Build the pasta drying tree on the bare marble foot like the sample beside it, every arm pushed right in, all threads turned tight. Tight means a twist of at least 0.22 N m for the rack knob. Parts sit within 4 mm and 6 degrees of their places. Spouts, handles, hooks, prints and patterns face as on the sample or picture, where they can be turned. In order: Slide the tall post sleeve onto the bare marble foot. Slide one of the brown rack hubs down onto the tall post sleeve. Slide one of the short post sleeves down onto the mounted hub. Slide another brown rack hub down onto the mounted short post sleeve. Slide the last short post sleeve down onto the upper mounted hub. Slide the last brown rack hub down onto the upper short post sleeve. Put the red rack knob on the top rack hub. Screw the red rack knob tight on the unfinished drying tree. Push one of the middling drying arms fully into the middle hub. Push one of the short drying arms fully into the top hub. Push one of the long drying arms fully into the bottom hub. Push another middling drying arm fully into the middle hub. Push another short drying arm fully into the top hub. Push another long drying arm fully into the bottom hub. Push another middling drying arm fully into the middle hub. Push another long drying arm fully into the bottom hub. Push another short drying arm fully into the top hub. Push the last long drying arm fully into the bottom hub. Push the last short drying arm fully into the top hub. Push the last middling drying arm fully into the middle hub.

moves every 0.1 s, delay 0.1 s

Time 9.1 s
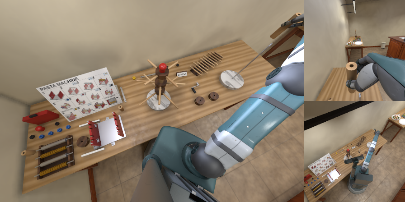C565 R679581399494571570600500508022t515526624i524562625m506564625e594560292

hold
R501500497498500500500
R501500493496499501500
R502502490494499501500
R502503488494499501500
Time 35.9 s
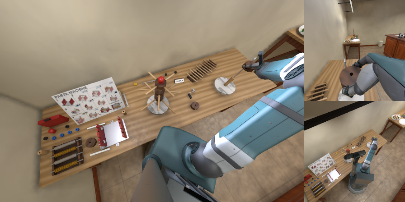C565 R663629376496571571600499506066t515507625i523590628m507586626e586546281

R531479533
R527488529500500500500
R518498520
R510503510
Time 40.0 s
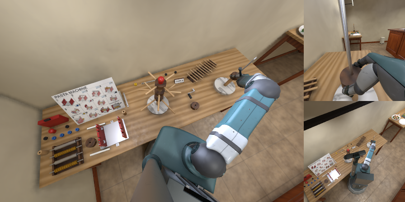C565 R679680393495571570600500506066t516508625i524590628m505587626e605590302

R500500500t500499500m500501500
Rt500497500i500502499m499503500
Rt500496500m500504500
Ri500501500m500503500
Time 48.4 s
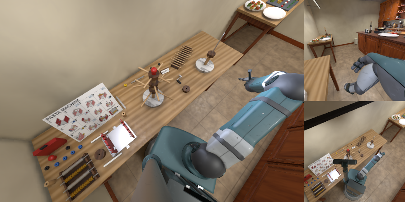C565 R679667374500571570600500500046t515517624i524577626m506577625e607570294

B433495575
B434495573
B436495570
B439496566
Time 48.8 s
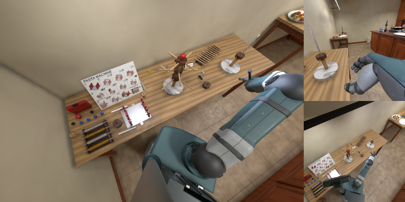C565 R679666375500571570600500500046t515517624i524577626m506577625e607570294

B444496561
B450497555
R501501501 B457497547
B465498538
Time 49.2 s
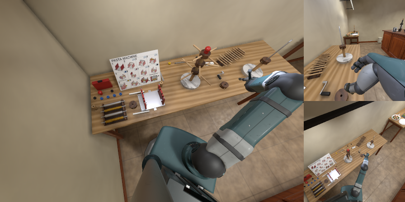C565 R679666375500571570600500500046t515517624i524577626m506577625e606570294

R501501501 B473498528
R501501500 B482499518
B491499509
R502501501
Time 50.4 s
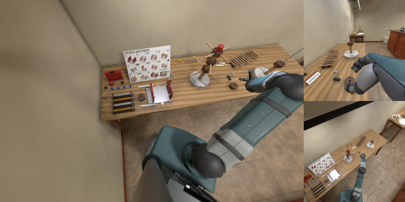C565 R679667374500571570600500499046t515517624i524577626m506577625e604570292

R493500499
R485500497500499500500
R470500494500497500500
R457501493500496500500
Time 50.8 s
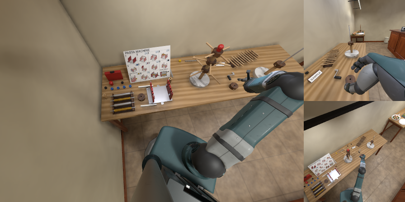C565 R674667373499571570600500501046t515517624i524577626m506577625e602569292

R449502493500495500500
R445502493500494500500
R443503494500494501500
R443503495500493501500
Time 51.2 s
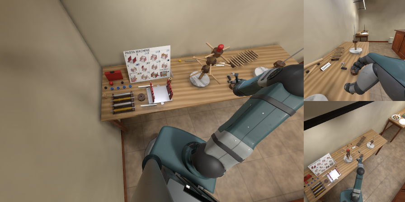C565 R652667370494571570600500509046t515517624i524577626m506577625e595560292

R442503496500492500500
R442504497500492500500
R442504497500491501500
R443503498500491501500
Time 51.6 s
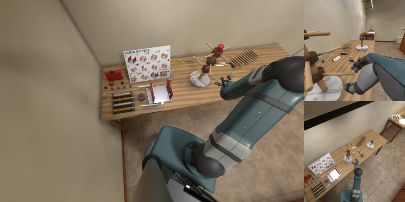C565 R627669368486571569598500520046t515517624i524577626m506577625e586555293

R443503498500490500500
R442504499500490500500
R442504499500489500500
R442503499499489500500
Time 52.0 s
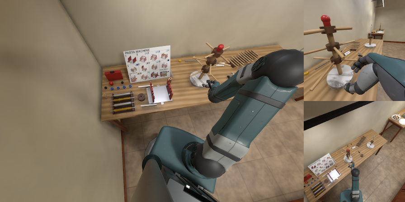C565 R602670366476571566594500534046t515517624i524577626m506577625e578552295

R442503500499488500500
R442503500500488500500
R442503501500487500500
R442503501500487500500
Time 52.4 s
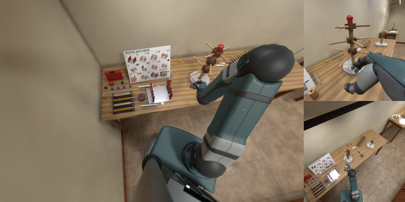C565 R578672366465572560586499550046t515517624i524577626m506577625e568551298

R441503501500487500500
R442503501500487500500
R442502501500486500500
R442502501500486500500
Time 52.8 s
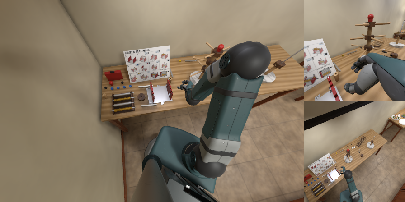C565 R553673366454572552575499567046t515517624i524577626m506577625e557551301

R441503500500486500500
R441503500501486500500
R442503501501486500500
R442503501500487500500
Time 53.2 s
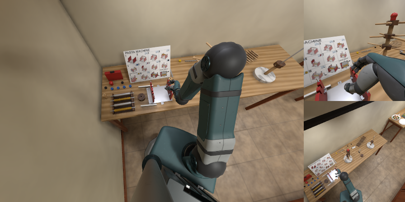C565 R527674366445572542559498581046t515517624i524577626m506577625e544552303

R442504499500487500500
R442504499501487500500
R442505499501488500500
R443506499500488500500
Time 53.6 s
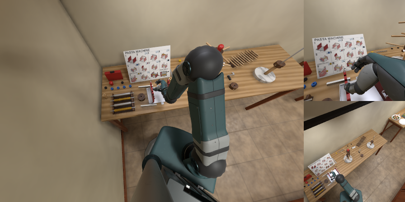C565 R502676366439572531542497591046t515517624i524577626m506577625e532555303

R442507498500488500500
R443508498500489500500
R443509498500490501500
R444510498500490501500
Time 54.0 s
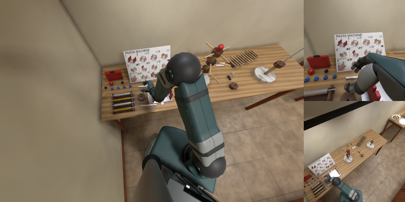C565 R474680365434572519524497597046t515517624i524577626m506577625e517561303

R444511498500491501500
R445512498500491501500
R446513497500492501500
R446514497500492501500
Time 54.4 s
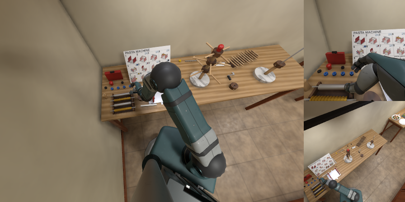C565 R453685364431572511512497599046t515517624i524577626m506577625e508568302

R446516498499493501500
R447518498499493501500
R448520498499494501500
R450521499499495501500
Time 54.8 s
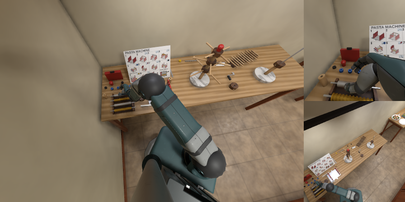C565 R429693363430571502501498600046t515517624i524577626m506577625e497579301

R457521499499496501500
R465520500499497501500
R478514501500498501500
R490509501500499500500
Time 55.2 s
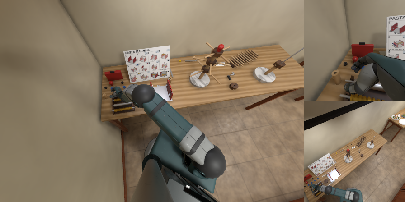C565 R410702362429571496495500600046t515517624i524577626m506577625e489596300

R497505500
hold
hold
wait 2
R501499501
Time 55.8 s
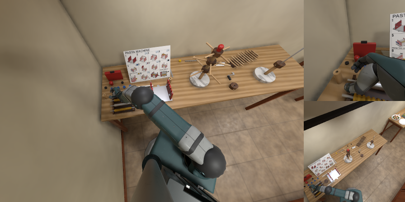C565 R409703362430571496494500600046t515517624i524577626m506577625e488598300

hold
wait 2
R492501502
R484503504500499500500
R477506505500498500500
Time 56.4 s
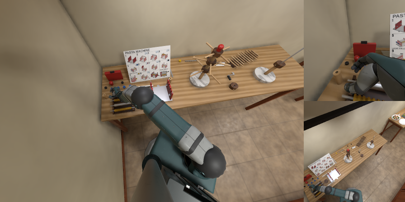C565 R408703363429571496494500600046t515517624i524577626m506577625e488599300

R472508505501498500500
R472512504501498500500
R475515502500498500500
R482513501
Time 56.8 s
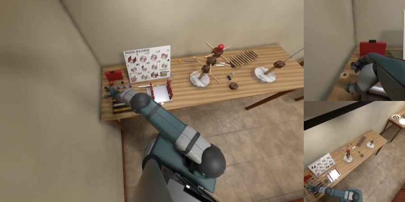C565 R396707365430571493491500600046t515517624i524577626m506577625e485610298

R489508501501499501500
R496504500
hold
hold
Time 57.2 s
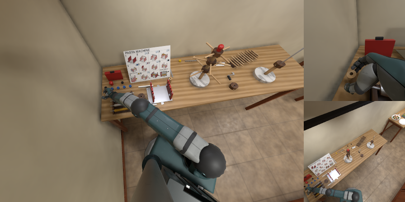C565 R391711365430571492489499599046t515517624i524577626m506577625e484620297

hold
Rt500504501i500495500m500495500
R500499500499500500500
Rt500504500i500495500m500495500
R500499500500500500500t500505500i500495500m500495500
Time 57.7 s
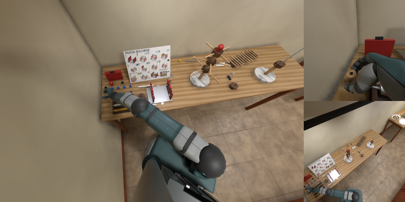C565 R391711365430571492489500599040t515519625i524574626m506574625e484620297

R501500500t500505500i500495500m500495500
Ri500494500m500495500
Rt499505500i500494500m500495500
Rt499505500i500494500m500495500
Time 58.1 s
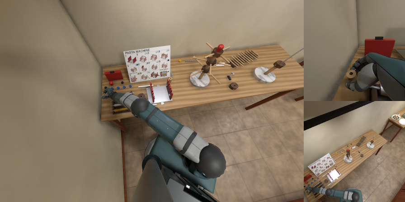C565 R391711365430571492489500599029t516524625i524568626m506568625e484620297

R500498500t500501500i500497500m500495500
R501493500t500504499i500498499m500499499
R502485502499501501500t501508498i500497499m500498499
R506470507499503503500t501513497i499496499m500497498
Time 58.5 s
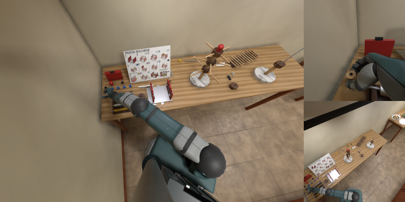C565 R391710365430571492489500599026t515524625i524564626m506565626e484618297

R513459511498505504500i499495499m500495498
R522454513498506504500t501512497i499493498m500494498
R529455514498507504500
R535458515498508503500
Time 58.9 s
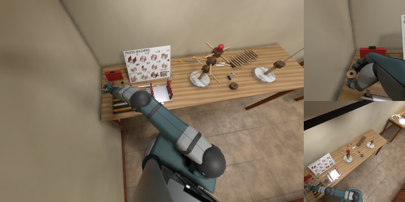C565 R396694370426567496496502600024t515527624i524565626m507565625e487601299

R540462515498508502500
R544467515499508502500
R547470514500507501500
R549474514500507500500
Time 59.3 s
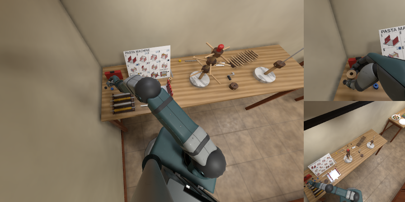C565 R414677377422563504508504600023t515527624i524564626m507565625e495582301

R550476515499508500500
R551479515499508500500
R553481515500508500500
R553483514500508499500
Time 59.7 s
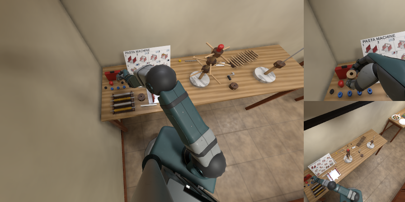C565 R436666383423563512520505598023t515527624i524564625m507565625e506568301

R554484514500508499500
R554485515500508498500
R554486515500508498500
R554487515500508498500
